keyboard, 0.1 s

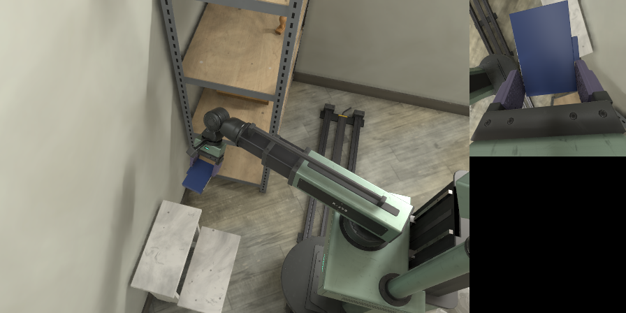R -97 1143 591, -25 84 -48, -89 0 46, 75. Base. Camera 2129, 0 88 48, 100 0 0

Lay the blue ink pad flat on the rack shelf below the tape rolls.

> d22 w12 e1 x10
